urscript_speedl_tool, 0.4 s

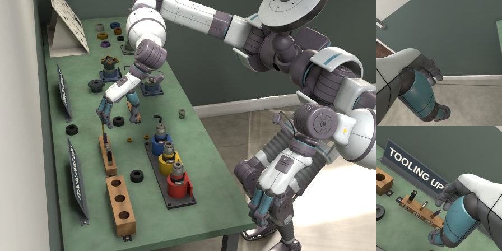R -196 884 1299, 0 100 -1, -93 0 -37, 60, tips 21 18 153, 34 98 155, 9 99 154. L 237 815 821, 1 100 0, 65 0 76, 62, tips 21 -17 154, 34 -99 155, 9 -99 155. Camera 1851, 2 57 82, 100 -4 0

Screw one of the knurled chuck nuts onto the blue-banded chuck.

speedl(in_tool([-0.195, 0.167, 0.056, -0.01, 0.01, 0.87]), a=5) # right
rq_move(126) # right
set_thumb([0.000, 0.000, 0.000]) # right
set_index([0.000, 0.000, 0.000]) # right
set_middle([0.000, 0.000, 0.000]) # right
speedl(in_tool([0.001, 0.000, 0.000, 0.00, 0.00, 0.00]), a=5) # left
rq_move(121) # left
set_thumb([0.000, 0.000, 0.000]) # left
set_index([0.000, 0.000, 0.000]) # left
set_middle([0.000, 0.000, 0.000]) # left
